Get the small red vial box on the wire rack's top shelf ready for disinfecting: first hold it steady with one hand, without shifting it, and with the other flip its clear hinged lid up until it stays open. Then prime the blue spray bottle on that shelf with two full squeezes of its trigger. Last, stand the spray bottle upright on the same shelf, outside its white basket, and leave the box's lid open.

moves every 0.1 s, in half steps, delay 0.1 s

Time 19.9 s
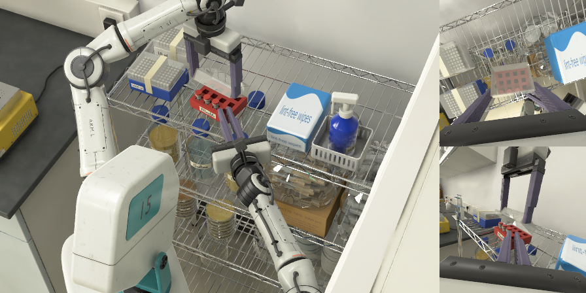C550 R491820545476510597597500524009e528812408 L488808559501600501579500439112e423767529

L532480548505500496500
L534486549
L537496550505500496500
L537506550
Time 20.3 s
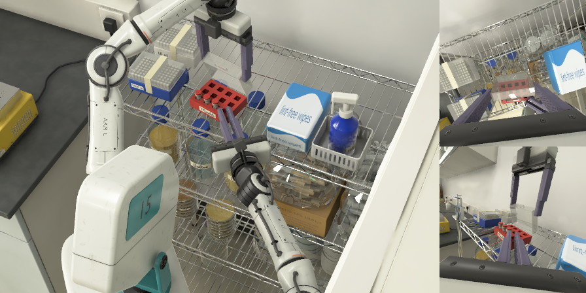C550 R491820546476510597597500524009e528812408 L495805569502600503579500439112e435766529

L533516547505500496500
L529522542
L524522534
L516520524501500497500
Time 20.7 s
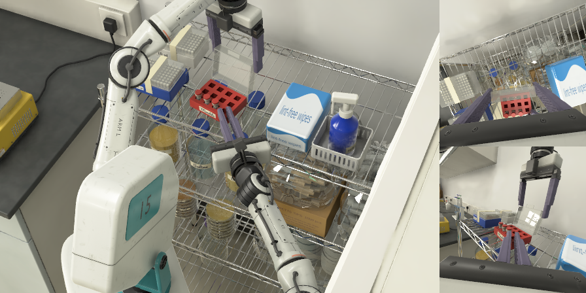C550 R491820546476510597597500524009e528812408 L501808577503600505579500439112e445769530

L507512512
L502506506
hold
hold
R504504499
